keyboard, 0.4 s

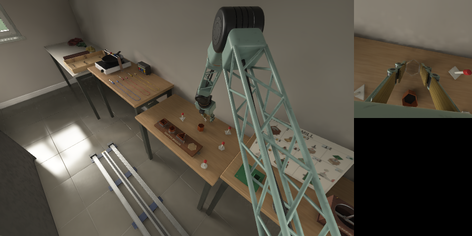R 255 834 852, 28 91 32, 75 1 -67, 51. Base. Head 14 45. Camera 889, 0 70 71, 100 0 0

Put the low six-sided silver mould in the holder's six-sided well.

> a29 r49 s51 q5 x7
